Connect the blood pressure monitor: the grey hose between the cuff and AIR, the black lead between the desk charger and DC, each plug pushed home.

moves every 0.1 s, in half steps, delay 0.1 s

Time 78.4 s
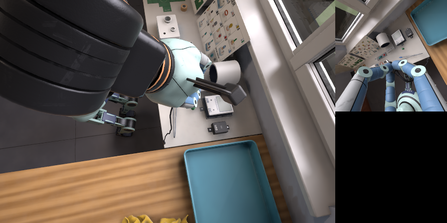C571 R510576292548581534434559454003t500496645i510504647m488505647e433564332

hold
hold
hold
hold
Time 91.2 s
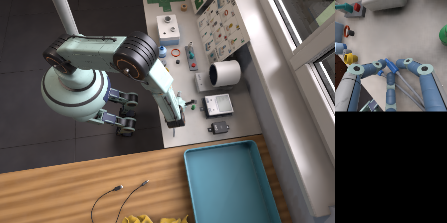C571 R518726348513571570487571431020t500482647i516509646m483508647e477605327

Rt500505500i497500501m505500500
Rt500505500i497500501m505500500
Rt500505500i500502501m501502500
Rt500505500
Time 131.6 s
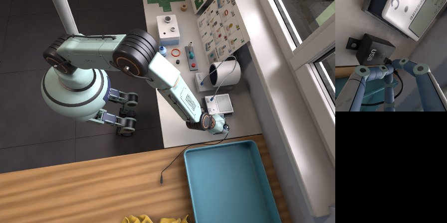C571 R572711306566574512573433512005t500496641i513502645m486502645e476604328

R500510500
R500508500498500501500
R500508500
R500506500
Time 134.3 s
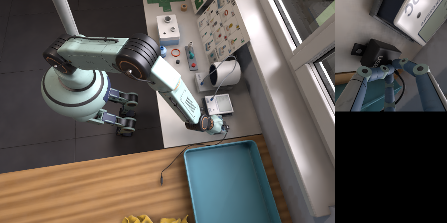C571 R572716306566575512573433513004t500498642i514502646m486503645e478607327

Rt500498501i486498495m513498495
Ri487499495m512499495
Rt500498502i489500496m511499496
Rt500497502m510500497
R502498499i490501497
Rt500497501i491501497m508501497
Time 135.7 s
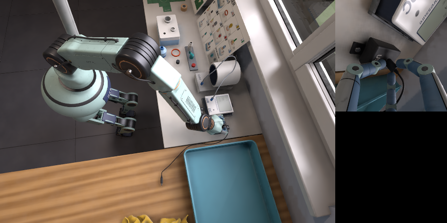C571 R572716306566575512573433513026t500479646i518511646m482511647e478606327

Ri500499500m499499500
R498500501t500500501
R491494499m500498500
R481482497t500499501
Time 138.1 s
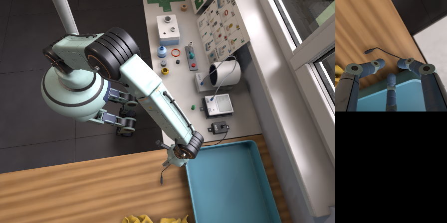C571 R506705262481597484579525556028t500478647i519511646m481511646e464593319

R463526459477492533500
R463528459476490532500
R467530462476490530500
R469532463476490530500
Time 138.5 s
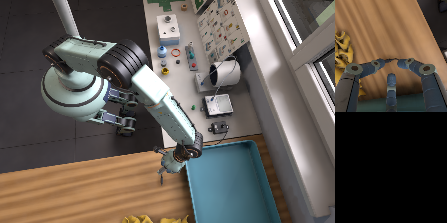C571 R497710253461586467567551554028t500478647i519511646m481511646e469601317

R469536463479490526500
R470538465483490522500
R476532473488494514500
R484524483
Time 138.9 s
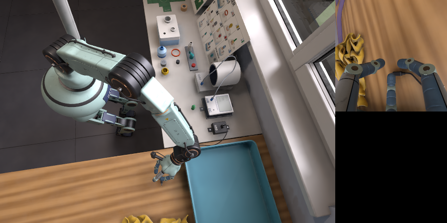C571 R491717244449572453552569550028t500478647i519511646m481511646e473611314

R492514490496498502500
hold
hold
R500500500
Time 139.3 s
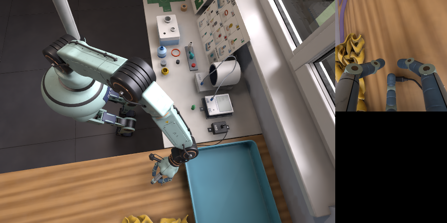C571 R489719243449571451551571549028t500478647i519511646m481511646e474614313

R500500500499496503500
R501500502497490503500
R504500505495480504500
R507500506493472505500
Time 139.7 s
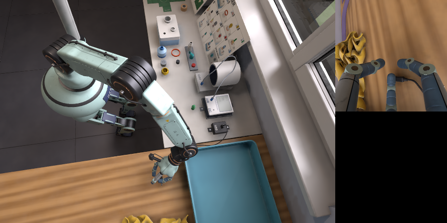C571 R489719243451569447547572550028t500478647i519511646m481511646e474613314

R508500508493468505500
R507500506493466505500
R507500506495466504500
R508500508499466503500
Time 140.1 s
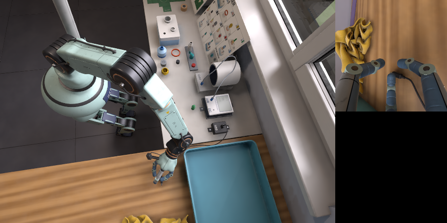C571 R491719244463564433531576556028t500478647i519511646m481511646e474609317

R507500506500466500500
R507504506502466499500
R509504505504466500500
R507506506506466500500
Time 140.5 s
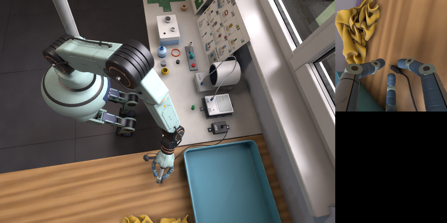C571 R493720245481565426515576563028t500478647i519511646m481511646e473604319

R506506504507466497500
R506506504510468498500
R506504504508478499500
R503502503506486498500
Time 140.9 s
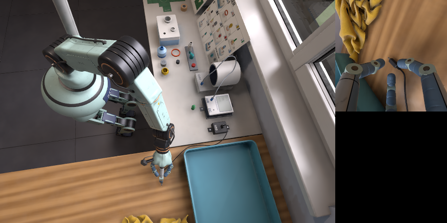C571 R495721246499569428500572569028t500478647i519511646m481511646e470600319

hold
hold
hold
R500506496
R500512489
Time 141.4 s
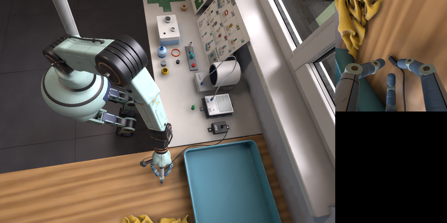C571 R496721246503570429497571570028t500478647i519511646m481511646e468599318

R500516485498502501500
R502518484498504501500
R502518484
R499514487497502499500
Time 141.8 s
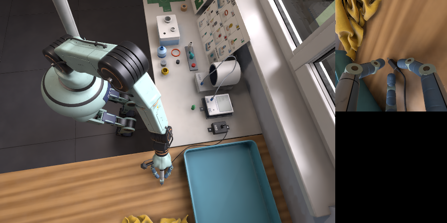C571 R496725243501570429498571570028t500478647i519511646m481511646e470602316

R500506494
hold
Ri501501501m499501501
hold
R500504500t500506500i497499501m503499501
R500508500
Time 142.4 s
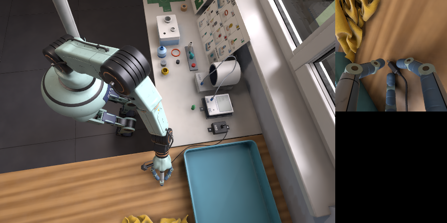C571 R496726242501569428499572569027t500478647i519510646m482510646e470604315

R499510498t500506499i496499500m504499500
Rt500506499i496499500m504499500
R500506500t500505500i496500501m504500501
Rt500504500i496500501m504500501
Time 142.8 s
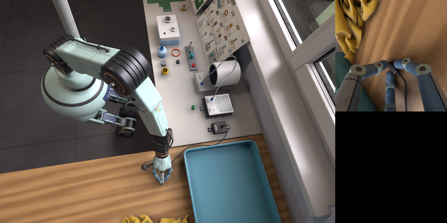C571 R496727242501569428499572569015t500485646i515506646m486506646e470605315

Rt500504501i496500501m504500501
Rt500505500i500503500m500503500
Rt500505500
Rt500503498i493499498m507499498
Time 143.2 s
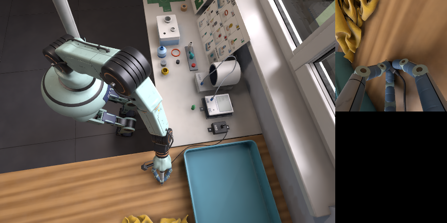C571 R496727242501569428499572569008t500490647i513504647m488504647e470605315

Rt500507495i487495494m513495494
R500500500t500505496i489496495m511496495
R500490500t500506497i489497495m511496495
R499478503i488496494m512496494
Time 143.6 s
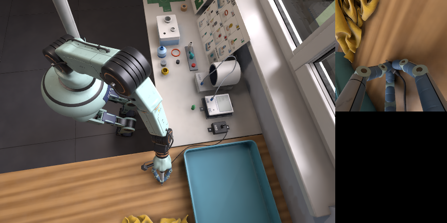C571 R496727242501569428499572569005t500493645i512504646m489504646e470605315

R499464507t500505498i486495493m514495493
R499452513t500505497i485495492m515494492
R501448519i484494491m516494491
R501458517t500506496i483494490m517494490
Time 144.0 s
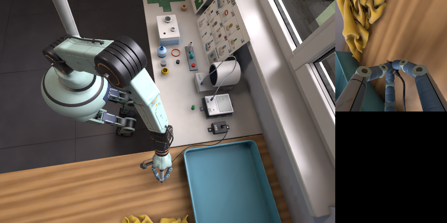C571 R496718244501569428499572569004t500494645i512504646m489504646e468599317

R500472511t500507497i482493490m518493490
R500486504t500507496i481493489m519493489
hold
R500498500
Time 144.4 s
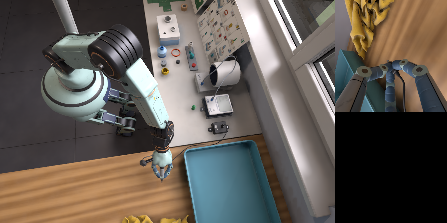C571 R496713246501569428499572569003t500495645i512504646m489504646e466593321

Rm520493489
R501498502502502499500t500506497i480494489
R506494510504506498500m519494489
R516488523505510496500
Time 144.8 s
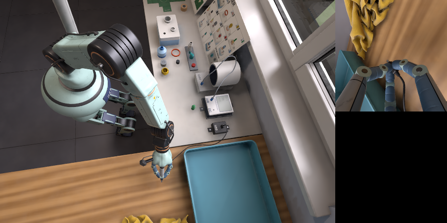C571 R496712246500570428500572570003t500495644i511504646m489504646e466593321

R528478540511516489500
R538470554515520483500
R544470558516522482500i481495489
R547474556518524481500t500505497m520495488
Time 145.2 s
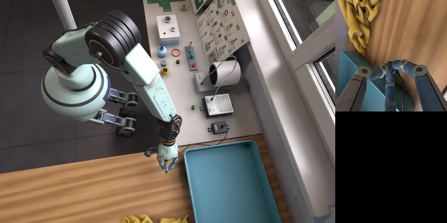C571 R502707256499575434516565574003t500495644i511504646m489504646e465589326

R550478553521524478500i480495489
R549480549521522478500
R547482545522518480500
R549484544524518479500
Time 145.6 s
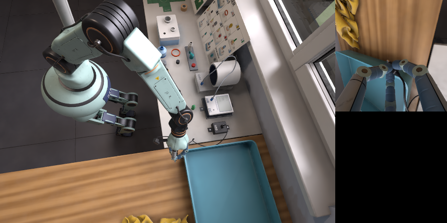C571 R513703268501585447538549578003t500495644i511504646m489504646e464585332

R548486543523518477500t500505498
R548488543523518477500
R548490541524516479500m521495488
R548490541526516478500
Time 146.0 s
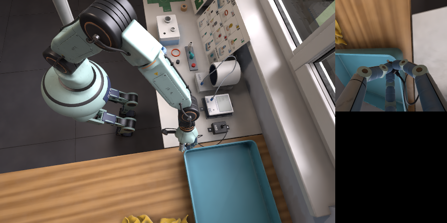C571 R524700278509592461555528579003t500495645i511504646m489504646e463583334

R548492543526516478500t500504498
R546494542526516478500i479496489
R546494542526516478500
R546496543526514478500
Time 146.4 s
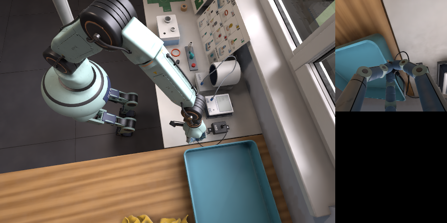C571 R534698288520595477567504574003t500495645i511504646m489504646e463583335

R546498543526514480500
R545498544528514479500t500503498i479495488
R544500547528514479500
R544502549526516480500
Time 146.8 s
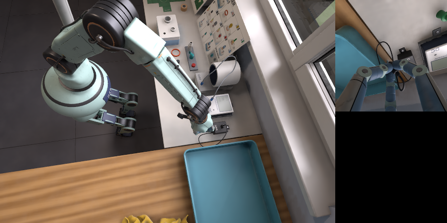C571 R545697299532594494574479565003t500495645i511504646m489504646e464584335

R544502553526516480500
R542504554527516482500t500503499
R539506557527516482500
R536508561527516482500m522495487
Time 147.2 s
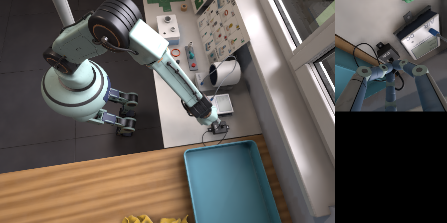C571 R555698311545589507576458549003t500494645i511504646m489504646e466586336

R532512567528518484500
R529518564527518487500t500502499
R521528550522512491500i478495488
R512534534515508494500t500509495i482492490m518492490
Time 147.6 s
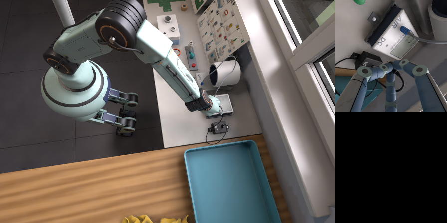C571 R562700325555581517576442529003t500494645i511504646m489504646e469588338

R503532518
R500524506
Rm518492489
R499504498
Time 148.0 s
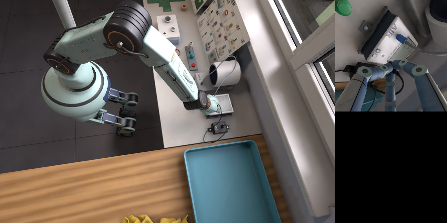C571 R563706329557580520576440524003t500495645i512504646m489504647e472592338

hold
R500500500
hold
R500504500
R500508500
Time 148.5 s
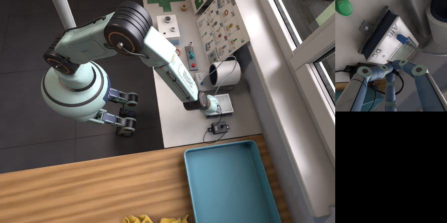C571 R563707328557580520576440524003t500495645i512504646m489504647e473592338

R499510498499500503500
R499512498
R499512498
R500510500
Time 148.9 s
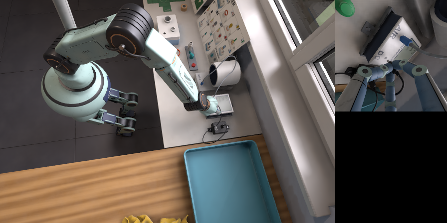C571 R563709328556580519577441525003t500495645i512504646m489504647e473594338

R500508500
R500508500
R500506500
R500506500
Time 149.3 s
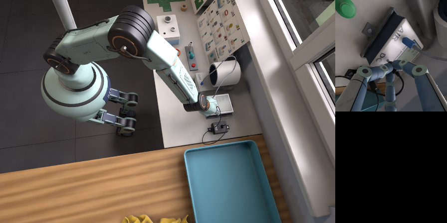C571 R563711328556580519577441525003t500495644i512504646m489504647e474595338

hold
hold
hold
R500506500t500512493i477489485m523490485
R500510500t500513492i476489484m524489484
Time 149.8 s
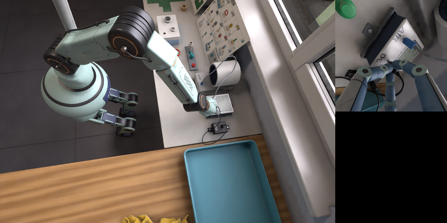C571 R563711328556580519576440525003t500496644i511504646m489504647e474595337

R500514500
R500518500m524488483
R500520500t500511493i476488483
R500518500t500509494
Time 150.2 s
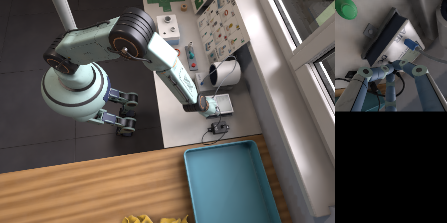C571 R562713328557580519576440525001t500498643i511504646m489504646e475596337

hold
R503510501
hold
Rt500508495i476489484m525490483
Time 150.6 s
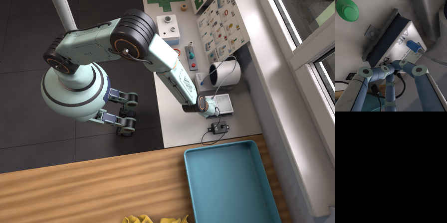C571 R562714328557580519576440525000t500499642i511504646m489503646e476597337

Rt500510494i473487481m528489481
R501512502t500511493i471487479m529488479
R501514502m530487478
hold
Ri471486478m529488478
R503512501499500503500
